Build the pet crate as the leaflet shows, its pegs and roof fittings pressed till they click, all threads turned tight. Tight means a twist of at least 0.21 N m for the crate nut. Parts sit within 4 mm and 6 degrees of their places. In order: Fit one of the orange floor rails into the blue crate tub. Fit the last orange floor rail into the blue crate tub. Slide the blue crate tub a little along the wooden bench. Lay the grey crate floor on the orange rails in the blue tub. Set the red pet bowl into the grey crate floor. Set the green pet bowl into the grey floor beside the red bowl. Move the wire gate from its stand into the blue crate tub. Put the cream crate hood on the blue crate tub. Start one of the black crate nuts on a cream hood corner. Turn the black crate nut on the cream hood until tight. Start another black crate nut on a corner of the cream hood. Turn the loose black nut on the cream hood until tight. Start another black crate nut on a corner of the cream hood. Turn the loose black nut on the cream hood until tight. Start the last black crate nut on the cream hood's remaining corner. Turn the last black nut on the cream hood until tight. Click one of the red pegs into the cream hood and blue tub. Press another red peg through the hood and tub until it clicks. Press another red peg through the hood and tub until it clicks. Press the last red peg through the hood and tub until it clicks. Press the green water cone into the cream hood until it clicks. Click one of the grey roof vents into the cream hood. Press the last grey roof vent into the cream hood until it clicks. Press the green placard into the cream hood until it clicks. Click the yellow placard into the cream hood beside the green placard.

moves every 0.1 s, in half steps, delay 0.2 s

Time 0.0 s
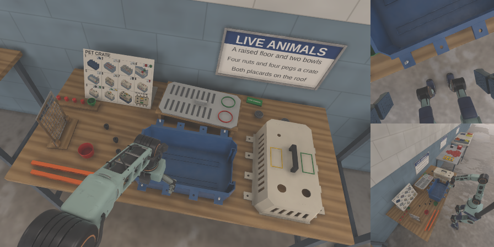C554 R480725344499600500596501471138e456609272

hold
R500506500
R500520500e500518500
R500532500e499536498
R500536500e499540496
R500526500e499530498
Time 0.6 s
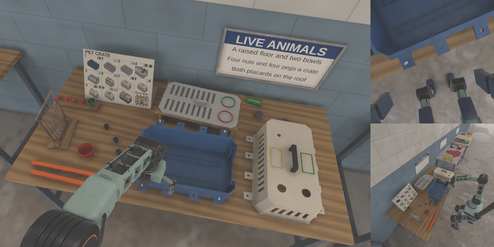C554 R480729344499600500596501471138e457613273

R500514500e499516498
hold
hold
hold
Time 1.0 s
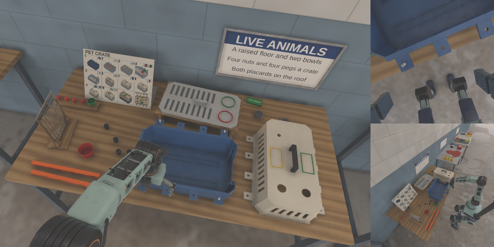C554 R480732344499600500596501471138e456617272

hold
B502500501
B509501502
B521503505
B532504507
B542505510
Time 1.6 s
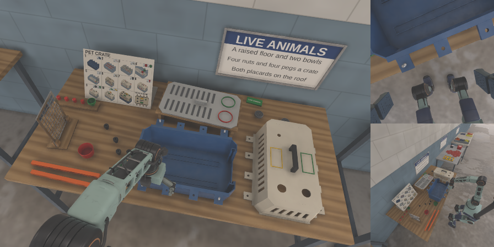C554 R480732346499600500596501472138e457617276

B551506512
B558508513
B561508514
B563508515
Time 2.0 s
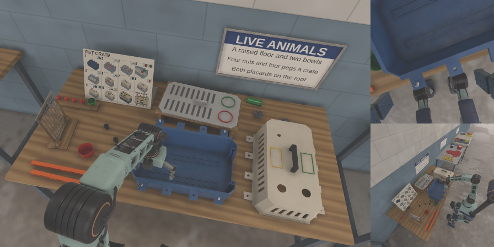C554 R480732367499600500597501475138e459617298

B563508515
B562509515
B557508514
B551507512
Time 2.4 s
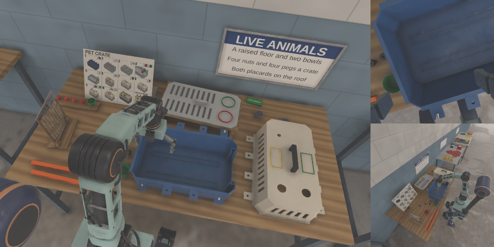C554 R479733397499600500598501479138e461617327

B543505510
B534504508
B524503506
B513502503
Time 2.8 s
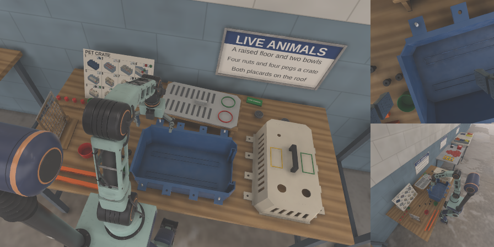C554 R476733419499600500598501483138e461617347

hold
hold
hold
hold
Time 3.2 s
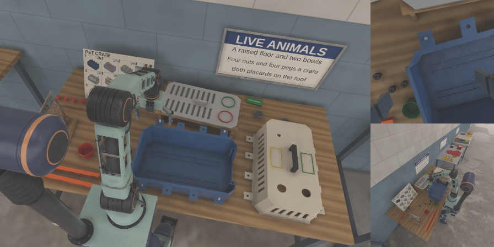C554 R476733424499600500599501483138e461617350

hold
R485506495500508500500
R466512490500516502500
R446520486500524502500
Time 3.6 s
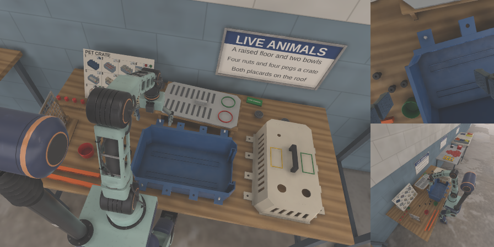C554 R475733424499600500598501481138e461617350

R435524482500530502490
R427526479501532504500
R425526479501534504476
R425528479499534504500
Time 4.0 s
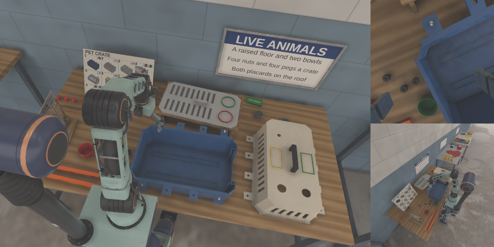C554 R461738420498600501592502460131e458617348

R425528479499534504480
R425528478499536504500
R427526477499534504476
R424526476499534504500
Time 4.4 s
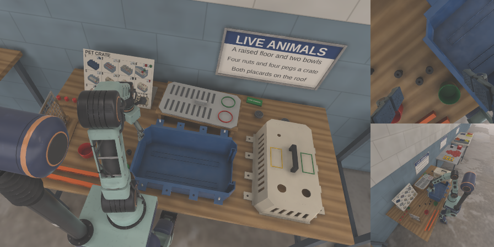C554 R444744415496600501578504437099e455617348

R424526476499534504477
R425524471499534504500
R427522471499534504478
R425522469499536504500
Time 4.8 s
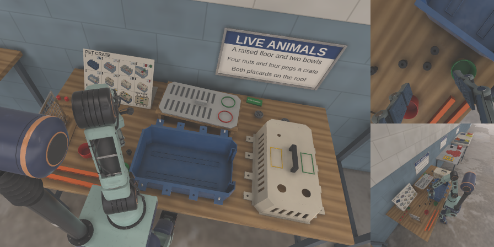C554 R428750409494600501559505419070e451617350

R425522469499536506477
R427522469497534507500
R427520469497534505485
R425520469497536505500
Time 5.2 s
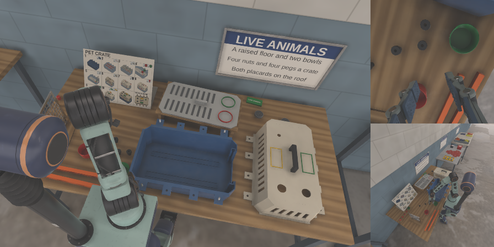C554 R412755402491600502535505406041e446618351

R427520467497534505500
R427520467497534505500
R427520469497534505500
R429520469497534505500
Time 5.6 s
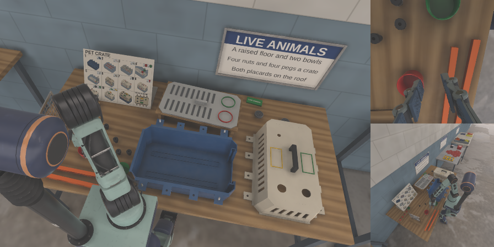C554 R395759395489599502509503400036e438620352

R435518469497532505500
R449514477497524505500
R464510484499516504500
R482504493498510502500
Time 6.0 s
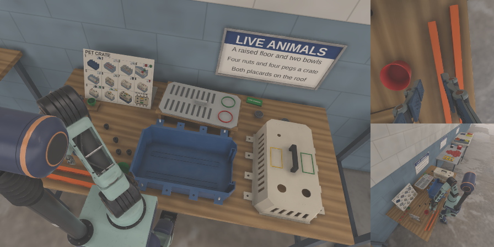C554 R382763389487599502486501401036e429623353

R496500499
hold
hold
R499524496
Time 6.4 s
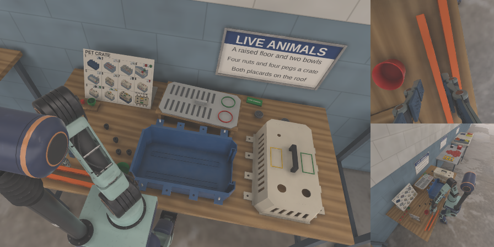C554 R379764388487599502481500402036e427623353

R499548494
R497570493500498502500
R497582493
R495576495
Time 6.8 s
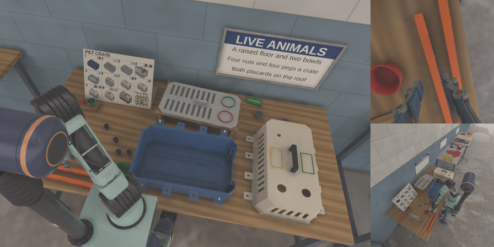C554 R379773387486599502482500402036e422628358

R493562497
R494546499
R496530501
R498514500
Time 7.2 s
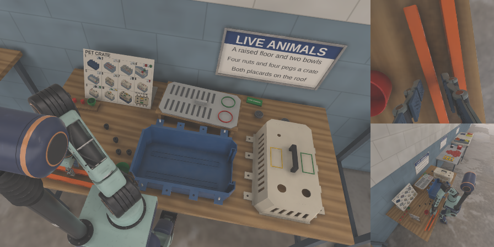C554 R378788386486599502482500402036e414636367

R500504500
hold
hold
R500500498500500500473
hold
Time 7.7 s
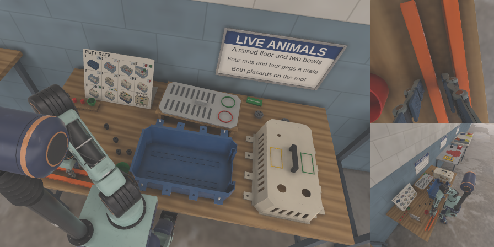C554 R377790386486599503482500402036e413638368

R500500500
hold
hold
hold
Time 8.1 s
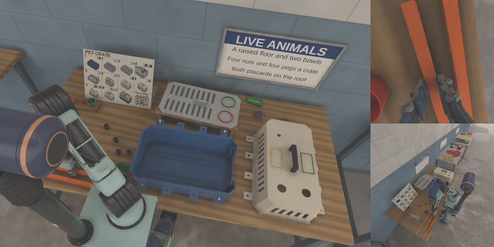C554 R377790386486599503482500402019e413638368

hold
hold
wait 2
R500478500
R502452502
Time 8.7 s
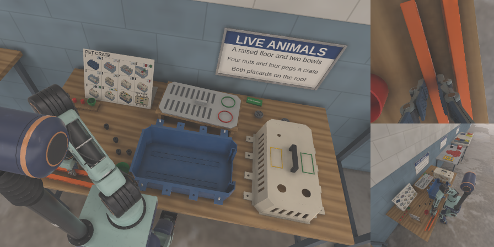C554 R377790386486599503482500402019e413638368

R515434505
R529428515
R548426526
R563428531500500500500
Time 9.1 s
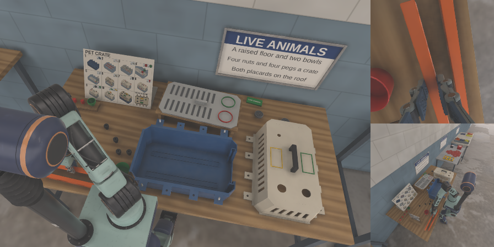C554 R380779387486599503482500402019e421629360

R570432538
R574438539
R578444538
R582448535
